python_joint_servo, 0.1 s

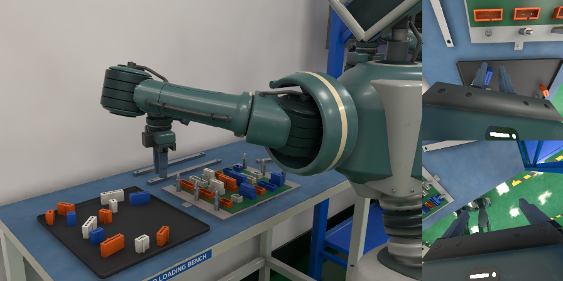R joints 120 74 -92 111 -71 112 -132, 362 -357 272, -1 0 -100, -12 -99 0, 110. L joints 105 50 -114 94 -81 77 -55, 495 281 87, 1 0 -100, -100 8 -1, 25. Torso joints 335. Base. Camera -439 720 483, 81 -52 -29, -54 -84 1
right.servo_j([2.099, 1.289, -1.607, 1.936, -1.248, 1.958, -2.309])
right.gripper.move(0.110)
left.servo_j([1.836, 0.880, -1.989, 1.633, -1.413, 1.345, -0.952])
left.gripper.move(0.025)
torso.move(0.335)
base.move(0.000, 0.000, 0.000)

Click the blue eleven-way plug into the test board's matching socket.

left.servo_j([1.806, 0.949, -1.989, 1.565, -1.429, 1.341, -1.129])
